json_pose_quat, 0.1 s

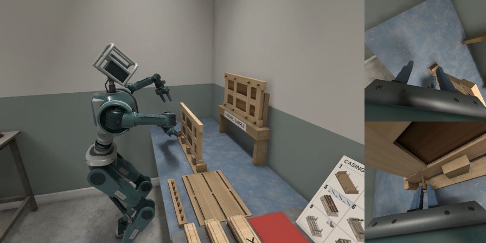R 446 221 55, 65 31 -69, -1 -91 -42, 11. L 407 402 294, 40 10 -91, 66 -72 21, 59. Base. Camera 175 -1278 692, 19 92 -33, 98 -22 -3
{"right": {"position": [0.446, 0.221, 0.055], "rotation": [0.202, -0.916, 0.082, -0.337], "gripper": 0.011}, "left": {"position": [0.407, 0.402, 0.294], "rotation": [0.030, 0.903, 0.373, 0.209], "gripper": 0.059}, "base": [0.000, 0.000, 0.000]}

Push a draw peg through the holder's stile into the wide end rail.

{"right": {"position": [0.455, 0.220, 0.055], "rotation": [0.201, -0.915, 0.083, -0.339], "gripper": 0.000}}
